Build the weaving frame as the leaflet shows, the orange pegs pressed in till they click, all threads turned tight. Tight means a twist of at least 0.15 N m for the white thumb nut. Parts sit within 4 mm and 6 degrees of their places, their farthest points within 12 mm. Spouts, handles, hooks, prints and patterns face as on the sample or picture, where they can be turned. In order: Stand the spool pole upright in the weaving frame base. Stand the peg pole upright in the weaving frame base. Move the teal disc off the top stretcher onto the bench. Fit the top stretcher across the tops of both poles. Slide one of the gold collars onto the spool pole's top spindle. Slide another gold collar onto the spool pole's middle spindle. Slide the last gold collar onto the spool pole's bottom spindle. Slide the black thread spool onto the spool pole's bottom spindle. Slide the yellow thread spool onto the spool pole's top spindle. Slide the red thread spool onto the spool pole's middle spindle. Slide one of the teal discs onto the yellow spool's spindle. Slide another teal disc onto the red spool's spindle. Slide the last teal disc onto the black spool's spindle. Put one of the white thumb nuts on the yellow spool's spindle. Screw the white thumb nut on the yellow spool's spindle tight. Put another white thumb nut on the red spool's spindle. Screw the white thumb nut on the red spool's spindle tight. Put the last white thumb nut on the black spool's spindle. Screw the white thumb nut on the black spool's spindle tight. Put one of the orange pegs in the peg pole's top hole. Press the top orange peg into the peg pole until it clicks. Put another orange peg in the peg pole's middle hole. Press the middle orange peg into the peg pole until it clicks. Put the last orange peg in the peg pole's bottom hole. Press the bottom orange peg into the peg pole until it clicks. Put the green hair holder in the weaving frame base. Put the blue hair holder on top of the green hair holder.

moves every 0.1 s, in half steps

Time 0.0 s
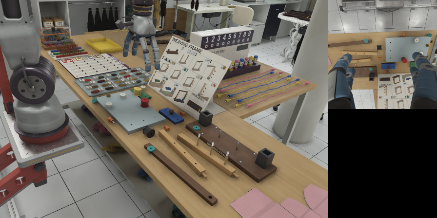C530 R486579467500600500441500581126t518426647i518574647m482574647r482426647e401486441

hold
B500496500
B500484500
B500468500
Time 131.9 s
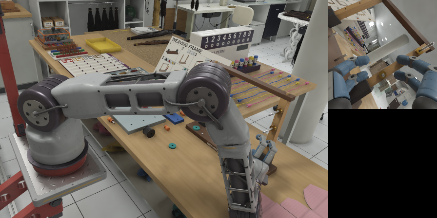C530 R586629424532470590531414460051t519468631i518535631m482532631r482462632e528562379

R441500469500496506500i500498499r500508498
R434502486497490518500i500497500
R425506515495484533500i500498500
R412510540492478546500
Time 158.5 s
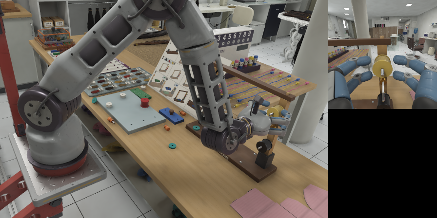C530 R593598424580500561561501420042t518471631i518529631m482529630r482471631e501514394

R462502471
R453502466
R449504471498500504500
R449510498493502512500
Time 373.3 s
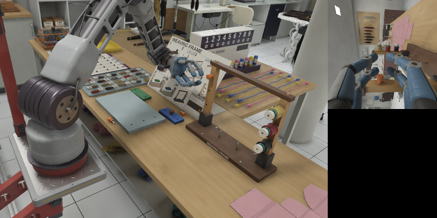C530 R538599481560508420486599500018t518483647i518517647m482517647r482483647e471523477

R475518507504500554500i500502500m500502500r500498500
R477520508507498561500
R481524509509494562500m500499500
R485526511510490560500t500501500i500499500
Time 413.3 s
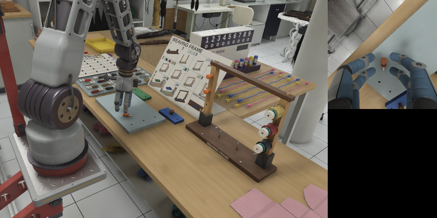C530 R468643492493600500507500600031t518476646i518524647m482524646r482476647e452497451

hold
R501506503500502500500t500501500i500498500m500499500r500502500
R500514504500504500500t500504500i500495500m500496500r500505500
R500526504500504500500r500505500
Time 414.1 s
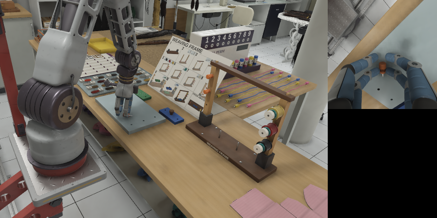C530 R468651493493600501510500599013t518484645i518513645m482515645r482487645e455502458

R500508500m500504502
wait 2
Rt500502500i500498500m500499500r500501500
Rt500505500i500495500m500495500r500505500
Rt500505500
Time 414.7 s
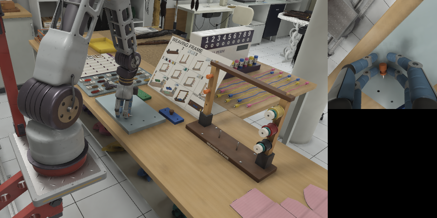C530 R468652493493600501510500599017t518484647i518516647m482517646r482483646e456502459

Rt500505500i500495500m500495500r500505500
Rt500505500i500495500m500495500r500505500
Rt500505500i500495500m500500499r500500499
Rt500505500i500495500m500500499r500500499
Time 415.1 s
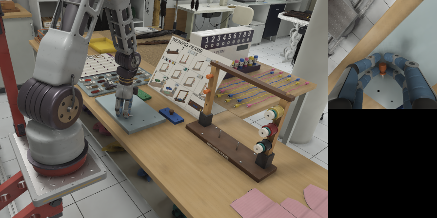C530 R468652493493600501510500599004t519490647i518510647m482514647r482486647e456502458

Rt500505500i500495500
Rt500502500i500497500
Rt500503498i500495497m500494498r500506498
Rt500506496i500490495m500489496r500511496
Rt500510494i500485492m500483493r500517493
Rt500503498i500495497m500493498r500507498
Rt500501500i500498499m500497499r500503499
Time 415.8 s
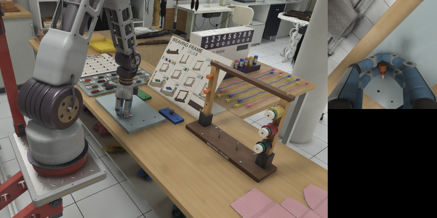C530 R468652493493600501510500599000t519494646i518506645m482513646r482488646e456502459

hold
Rt500501499i500498499
hold
R500496500
R500486500t500502500i500497499
R502476501
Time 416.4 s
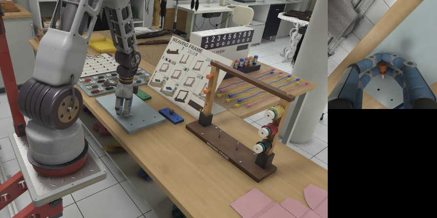C530 R468650493493600501510500599000t519493646i518507646m482514646r482487646e455501457

R512462498496498498500
R523454496492492499500t500502499
R551458491481484499500
R579470487469474496500t500502499
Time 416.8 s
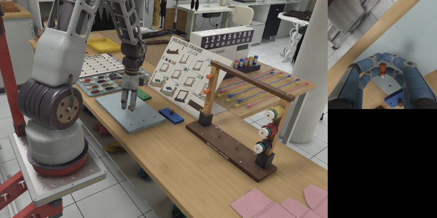C530 R476641492494599490502510600000t519494646i518507646m482514646r482487646e454499452

R598478482460468492500
R603482482453466487500
R603486482450468484500
R597486484449468483500
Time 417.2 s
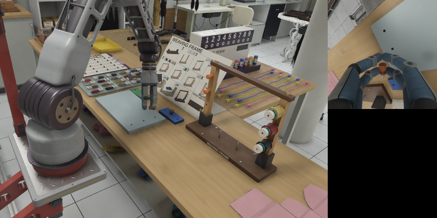C530 R498637487508591459481542589000t519494646i518507646m482514646r482487646e462505460

R593488484447470482500
R588490486446472480500
R583490487444476477500
R583492487444478477500
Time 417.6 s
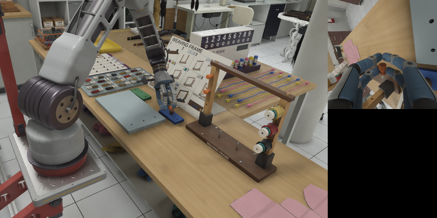C530 R517633483530566431474576560000t519494646i518507646m482514646r482487646e468517473

R583494487444480477500
R581494486445482475500
R574494487448484474500
R565496488453486477500
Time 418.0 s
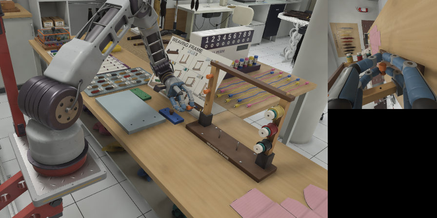C530 R535631480548529417484596524000t519494646i518507646m482514646r482487646e476533483

R542498491467492485500
R524500495482496491500
hold
hold
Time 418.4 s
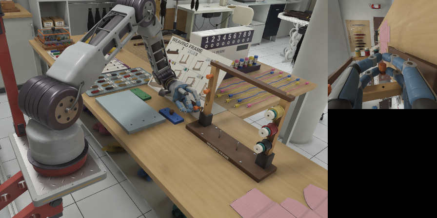C530 R540630479551517416489599513000t519494646i518507646m482514646r482487646e480541487

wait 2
R500500500
R502500501500498500500
R507500503500492500500
R511502505501490498500
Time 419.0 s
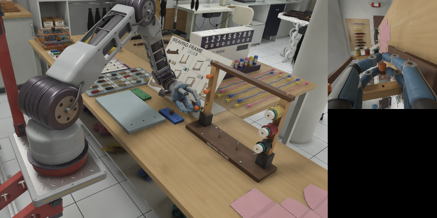C530 R541630479554517417489599512000t519494646i518507646m482514646r482487646e480541486

R516502509501492498500
R519500512500494500500
R517500511
R513500510
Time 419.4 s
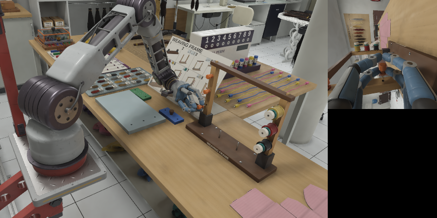C530 R544630481557517420489599512000t519494646i518507646m482514646r482487646e480541487

R512500507
R508500506
R505502504
R503500503
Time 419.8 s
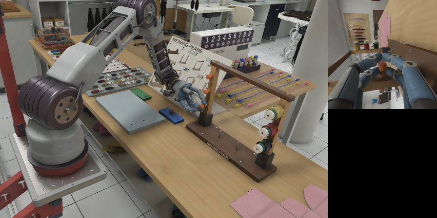C530 R546630482557517420489599512000t519494646i518507646m482514646r482487646e481542487

hold
hold
Rt500493501i500506501m500494501r500505501
Rm500481491r500520491
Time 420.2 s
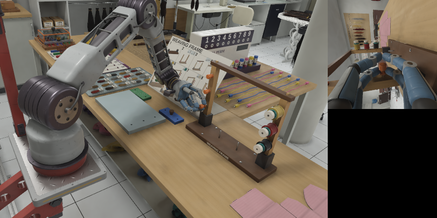C530 R546630483557516420489599512000t519492646i518507646m482514647r482487647e481542487

Rr500520490
hold
hold
Rr500517491
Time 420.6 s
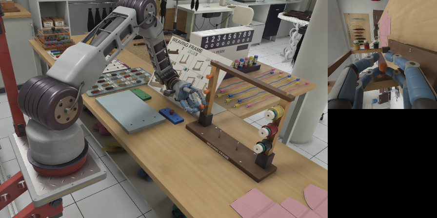C530 R546630483557516420489599512010t519487647i518513647m482513646r482489646e481542487

hold
hold
hold
R501500503
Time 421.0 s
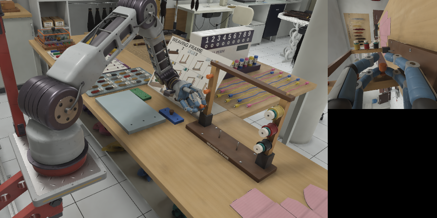C530 R546630483557516420489599512010t519487647i518513647m482513646r482489645e481542487

R505500504
R507502505
R508502506
R511500509
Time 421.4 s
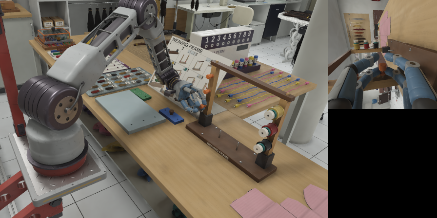C530 R547631483557516420489599512010t519487647i518513647m482512645r482488645e482543487

R511500509
R511500509
R513500510
R515500511
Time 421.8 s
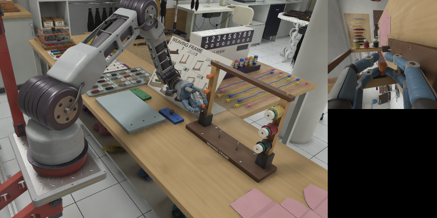C530 R548631484557516419489599512010t519487647i518513647m482513646r482488646e482544487

R515500511
hold
hold
R508498506
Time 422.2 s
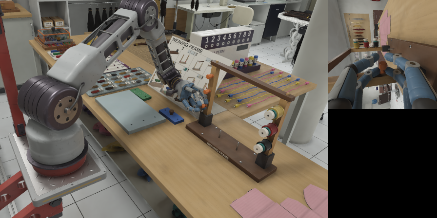C530 R549631484557516419489599512010t519487647i518513647m482513646r482487646e482545487

R506498502
R502498501
R502500501
R502500501
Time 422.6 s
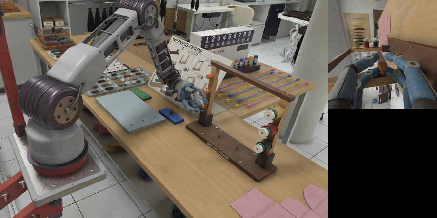C530 R548631484557516420489599512010t519487647i518513647m482513646r482487646e482544487

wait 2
Rm500486494r500514494
Rm500495498r500505498
Rm500501500r500499500
Rt500499500i500501500
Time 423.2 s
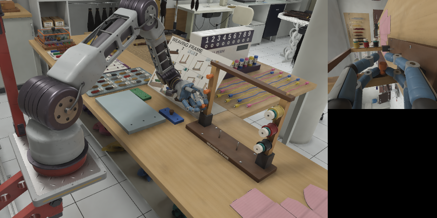C530 R549631484557516420489599512010t519487647i518513647m482515646r482486646e482544487

Rt500498500i500502500
Rt500498500m500501500r500499500
Rt500496500i500504500m500502500r500497500
Rt500493500i500507500m500507500r500492500
Ri500507500m500510500r500490500
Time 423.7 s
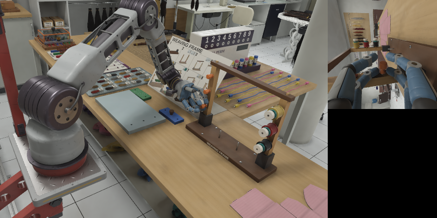C530 R549631484557516420489599512019t518482647i518517647m482517646r482484646e482544487

Rm500510501r500489501
Rm500508501r500491501
hold
Rm500505500
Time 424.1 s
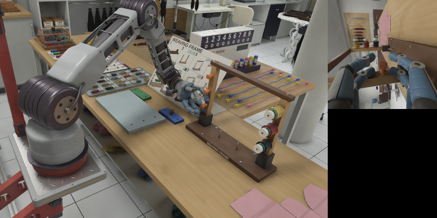C530 R549631484557516420489599512027t518478647i518522647m482524646r482474647e482544487

hold
Rr500499500
hold
Rr500501500
R500500500m500504501
R495500496r500501500
R489500491r500501500
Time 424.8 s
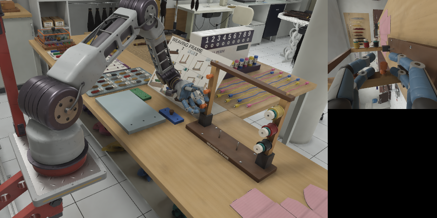C530 R548630484558517420489599512028t518478647i518522647m482526646r482474646e482544487

R478500485500500500500m500503501r500502500
R472502480m500501501r500503500
R475500481m500497500r500503500
R484500487m500495499
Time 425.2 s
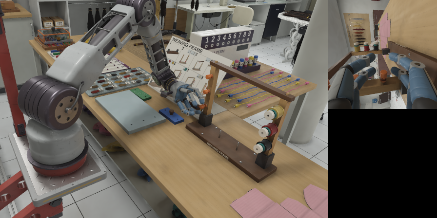C530 R543630480558516420489599512028t518478647i518522647m482526647r482477646e480541486

R492500494m500495499
R496500498
Rm500498500
hold
Rt500503499i500498499m500499500r500501500
Rt500506499i500494499m500496500r500505500
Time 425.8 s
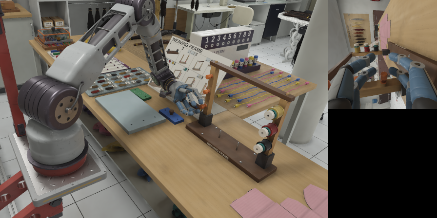C530 R542630479558517420489599512027t518479647i518521647m482522646r482478646e479540486

Rt500506500i500495500m500495500
Rt500505500i500496500r500505500
Rt500504500i500496500m500495500r500505500
Rt500505500i500495500m500495500r500505500
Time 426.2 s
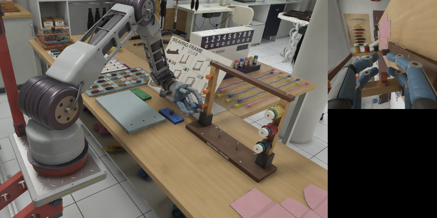C530 R542630479557517420489599512014t518486646i518516646m482517646r482484646e479540486

Rt500505500m500495500r500505500
Rt500505500i500496500m500495500r500505500
Rt500505500i500495500m500495500r500505500
Rt500505500i500495500m500495500r500505500
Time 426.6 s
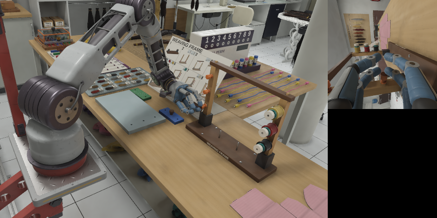C530 R542630479557517420489599512003t519492647i518511646m482511647r482489647e479540486

Rt500504500i500495500m500495500r500505500
Ri500495500m500495500r500505500
Rt500504498i500494498m500495498r500505498
R497502497500498500500t500509496i500488494m500489495r500511495
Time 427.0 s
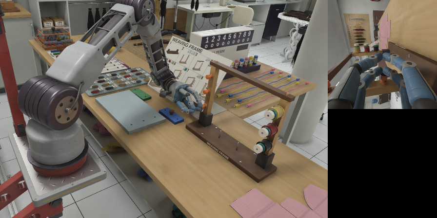C530 R542630479557517420489599512000t519494647i518507647m482507647r482494647e479540486

R493504495501496498500t500505498i500494497m500495497r500505497
hold
R502502501
R507500505t500504498
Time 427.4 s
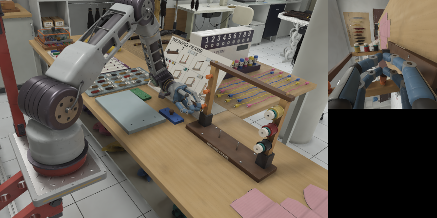C530 R542631479559516421490599513000t519495647i518507647m482507646r482494646e479540486

R508500506
R510496506i500495497
R510496506i500495498
R513496510t500503499
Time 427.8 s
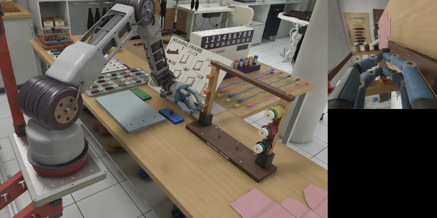C530 R543631480559516421489599512000t519495646i518508646m482507646r482494646e480540486

R516498513t500503498i500495498
R516498513
R513500510m500496499
hold
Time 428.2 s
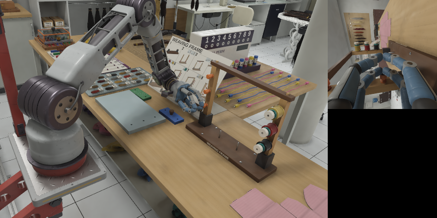C530 R544630481558516420489599512000t519495646i518508646m482506646r482493646e480541486

Rt500503499r500504498
R506500507i500496498
R501500503
R496500498
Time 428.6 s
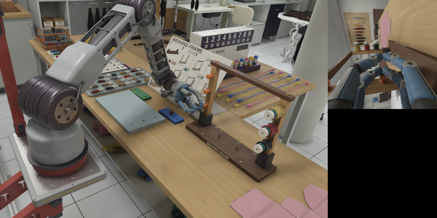C530 R544630480559516421489599512000t519495646i518508646m482506646r482493646e480541486

R490500494
R489500491t500502498m500497498
R490500492
hold
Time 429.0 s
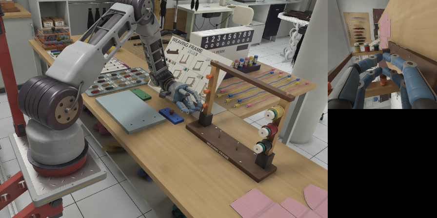C530 R542630479559516421490599513000t519494646i518507646m482506646r482493646e479539486

hold
hold
R495498502500498500500t500497502i500502501m500503501r500498501
R487496505499496502500t500470508i500528507m500529507r500472507
R471486512497490512500t500442504i500558504m500558504r500442504
